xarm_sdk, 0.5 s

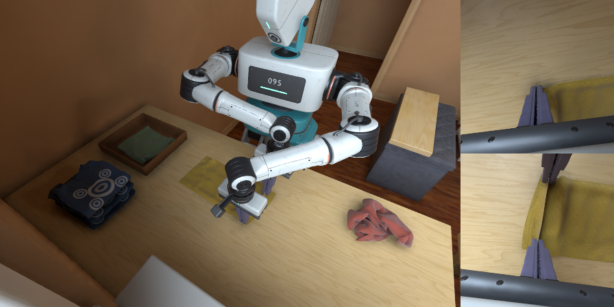R 389 100 15, 10 -3 -99, -13 -99 2, 2. L 528 79 19, -14 2 -99, -12 -99 0, 2. Base. Camera 881 220 690, -62 -33 -71, -47 88 0
right.set_servo_cartesian([389.2, 100.0, 14.7, 179.0, -5.9, -7.5])
right.set_gripper_position(15)
left.set_servo_cartesian([527.9, 79.2, 19.4, 179.9, 8.1, -6.9])
left.set_gripper_position(11)
base.move(0.0, 0.0, 0.0)

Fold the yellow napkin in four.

right.set_servo_cartesian([388.2, 91.4, 45.8, 178.7, -8.4, -7.4])
right.set_gripper_position(31)
left.set_servo_cartesian([524.6, 73.6, 45.6, 179.2, 5.8, -7.0])
left.set_gripper_position(3)
